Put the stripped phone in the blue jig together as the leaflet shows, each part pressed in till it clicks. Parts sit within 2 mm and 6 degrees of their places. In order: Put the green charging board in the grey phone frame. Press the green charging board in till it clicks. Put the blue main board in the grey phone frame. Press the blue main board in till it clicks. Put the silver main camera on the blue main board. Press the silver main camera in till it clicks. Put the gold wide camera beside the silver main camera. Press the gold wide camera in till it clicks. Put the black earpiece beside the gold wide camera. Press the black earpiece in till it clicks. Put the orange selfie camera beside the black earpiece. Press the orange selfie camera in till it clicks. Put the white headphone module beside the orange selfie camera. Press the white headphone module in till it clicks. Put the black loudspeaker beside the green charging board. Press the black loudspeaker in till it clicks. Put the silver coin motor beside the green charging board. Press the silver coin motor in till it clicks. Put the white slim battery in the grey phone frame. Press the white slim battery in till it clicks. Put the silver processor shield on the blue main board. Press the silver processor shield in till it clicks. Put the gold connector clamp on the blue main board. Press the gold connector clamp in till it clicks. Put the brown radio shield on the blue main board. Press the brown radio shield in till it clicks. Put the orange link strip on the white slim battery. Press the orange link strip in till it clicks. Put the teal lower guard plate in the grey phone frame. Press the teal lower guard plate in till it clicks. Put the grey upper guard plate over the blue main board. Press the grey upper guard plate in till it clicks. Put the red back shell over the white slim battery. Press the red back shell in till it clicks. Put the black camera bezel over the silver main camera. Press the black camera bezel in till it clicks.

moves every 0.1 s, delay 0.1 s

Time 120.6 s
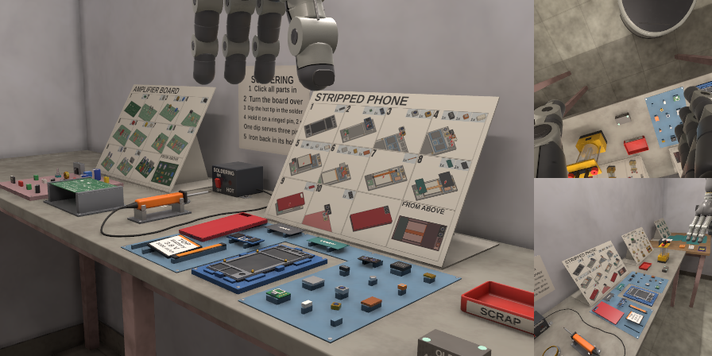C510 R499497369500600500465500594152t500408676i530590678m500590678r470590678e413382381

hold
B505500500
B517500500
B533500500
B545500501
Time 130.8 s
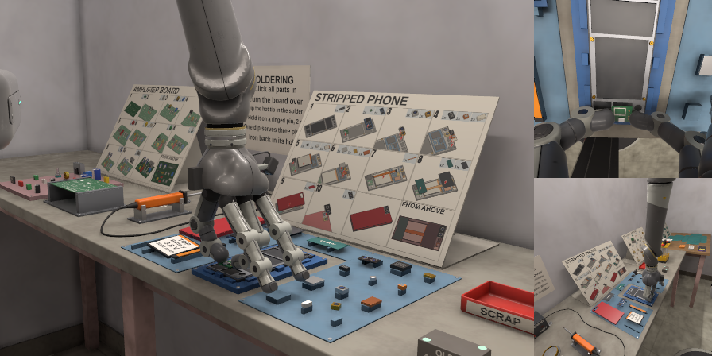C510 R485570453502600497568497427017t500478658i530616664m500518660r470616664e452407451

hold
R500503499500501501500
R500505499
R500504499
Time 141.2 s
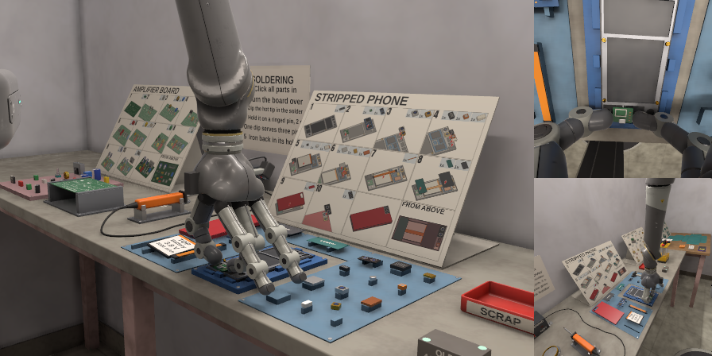C510 R483572455500600499568500426021t500476658i530625657m500521660r470625657e453408452

Rt500499500m500499500
Rt500499499i500497503m500498498r500497503
Rt500500499i500494505m500497498r500494505
Rt500501499i500494505r500494505
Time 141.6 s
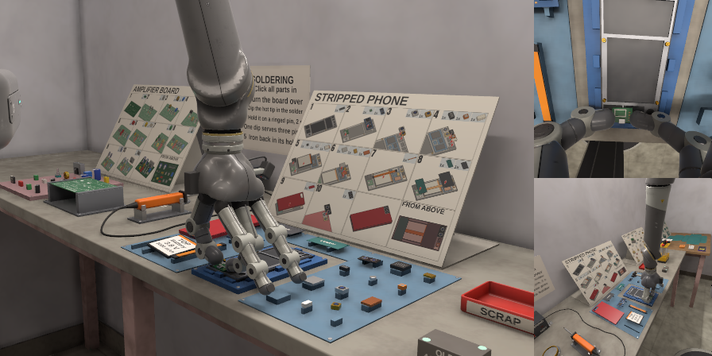C510 R483572455500600499568500426017t500478658i530625657m500518660r470625657e453408452

Rm500498500
Ri500496503r500496503
hold
R500499500
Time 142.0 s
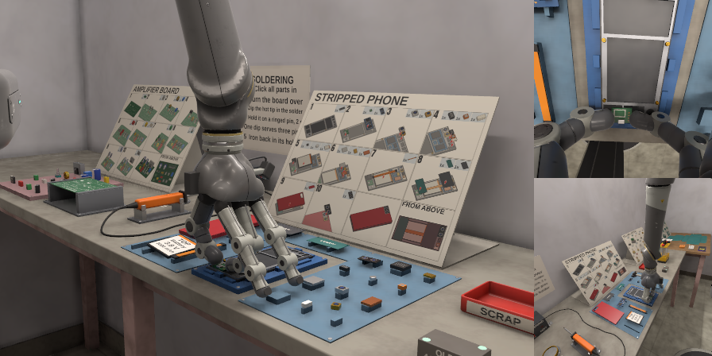C510 R483572455500600499568500426017t500477658i530618662m500518660r470618662e453408452

R500496500
R501492499
R503493498
R505498496
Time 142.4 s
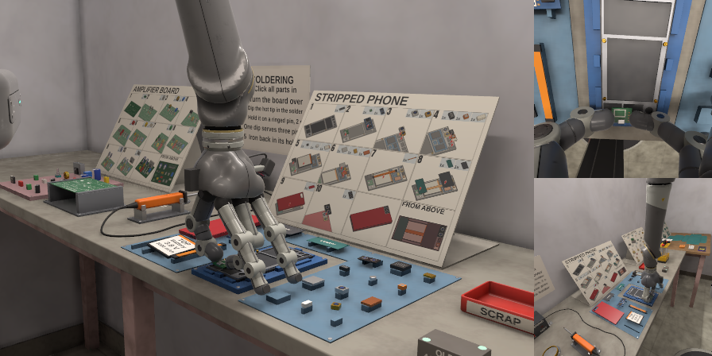C510 R483571455500600499568500426017t500477658i530616664m500518660r470616664e452407451

R507501495
R507502495
hold
hold
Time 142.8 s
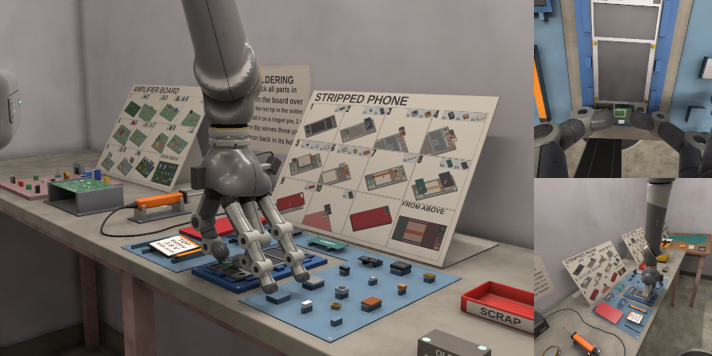C510 R486570453500600500568500427017t500477658i530616664m500518660r470616664e454407450

R500500499
R500500499
hold
R500503500500501500500
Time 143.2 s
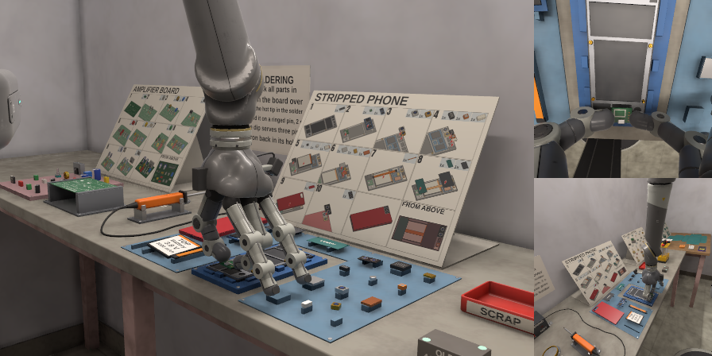C510 R486570453500600499568500426017t500477658i530616664m500518660r470616664e454407450

R501506500500502500500
R501505500
Rt500501500
Rm500499500
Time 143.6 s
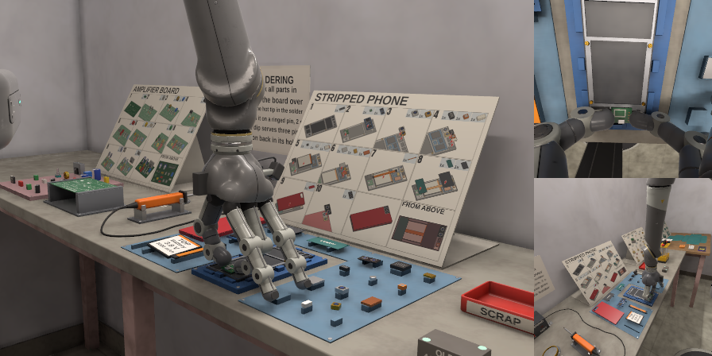C510 R486572453499600499566500425017t500477658i530616664m500518660r470616664e455409450

R500500500t500499500m500501500
Rt500497500m500502500
Rt500496500m500504500
hold
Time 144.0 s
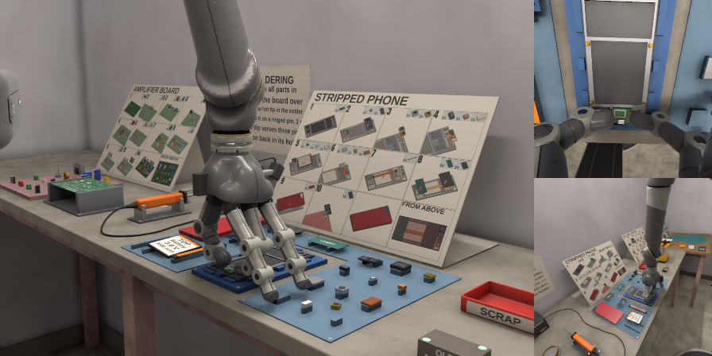C510 R486572453500600499566500425018t500477658i530616664m500519660r470616664e455409450

Rt500499500i500503497m500504500r500503497
Ri500506495m500502500r500506495
R500499500
R500494500
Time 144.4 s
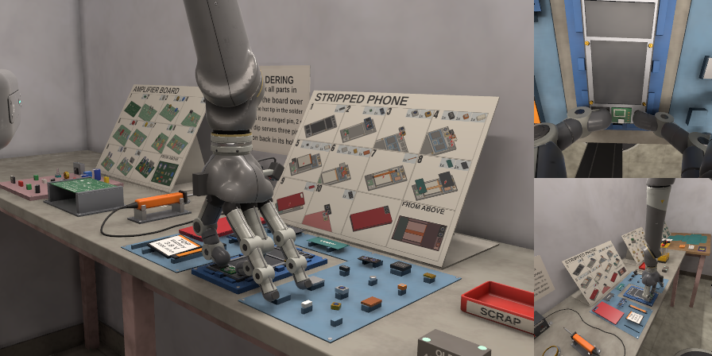C510 R486572453500600499566500425025t500474658i530618662m500523660r470618662e455409450

R501490498500500499500i500502498r500502498
R507493491496500496500i500502498r500502498
R512498485492500493500i500502498r500502498
R509504490494500495500i500502499r500502499
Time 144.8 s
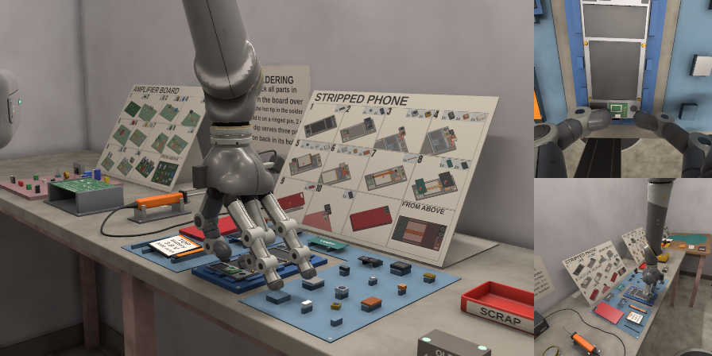C510 R488569451502600497566496425025t500474658i530622658m500523660r470622658e452407452

R504509497
R502512498
R500513499t500500501
R500512499
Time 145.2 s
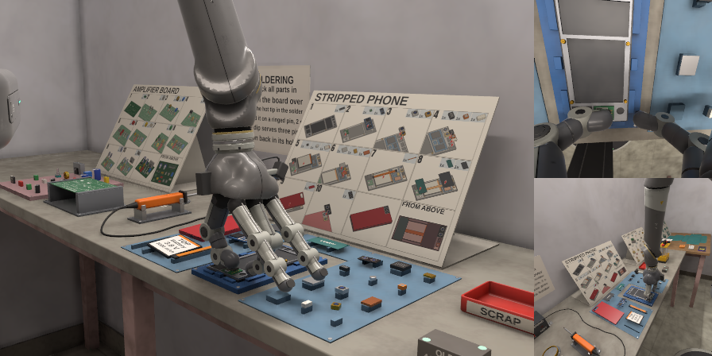C510 R490571448506600492566490425024t500475656i530625657m500523660r470625657e451410456

Rt500498505
hold
Rt500496507
R502506497t500491509m500505500
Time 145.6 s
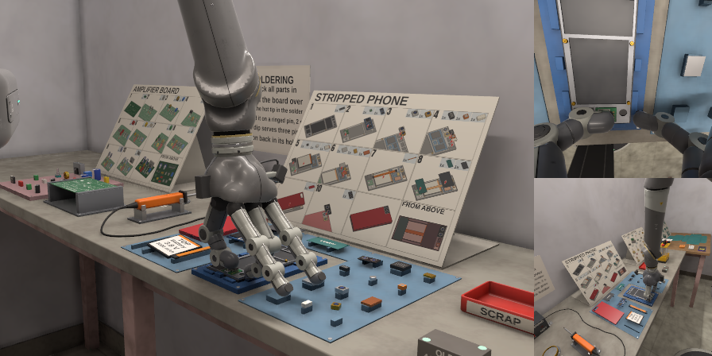C510 R489572449506600493566491426022t500477653i530624657m500523660r470624657e452410455

R502497497t500489509
R502488499499502499500t500488509
R500487509500510499500t500490506
R499489519501519499500t500498500
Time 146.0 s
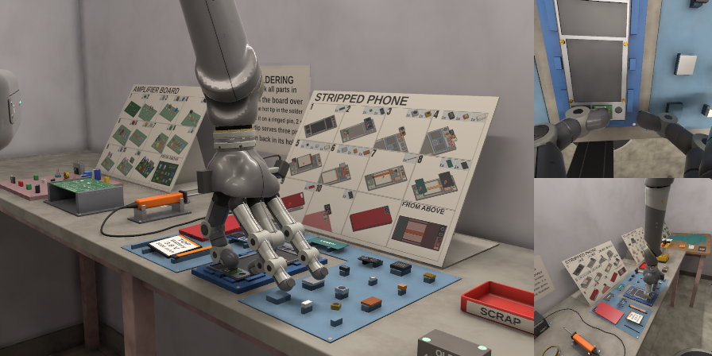C510 R490569448506600493565491425034t500470660i530624657m500527661r470624657e450409455

R499492528502529499500t500503497
R500495535503537499500t500504496
R500497541503542500500
R500498545503545500500
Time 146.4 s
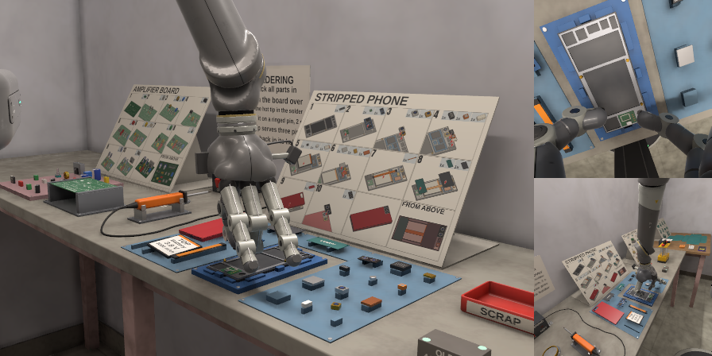C510 R490566458504600494535493407037t500468660i530624657m500528661r470624657e437411464

R500500546502546500500t500501499
R500502545502545500500
R499504543502543501500
R499505538502538501500
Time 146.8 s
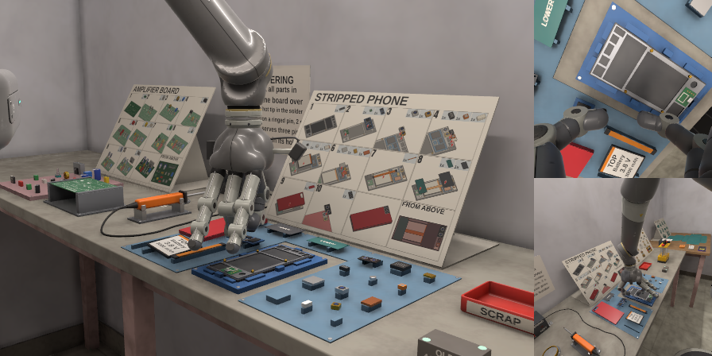C510 R490565480500600496458496409034t500470658i530624657m500528661r470624657e424423478

R500508529502528500500
R500510520501518500500
R501507509501509500500
R500502503501502500500
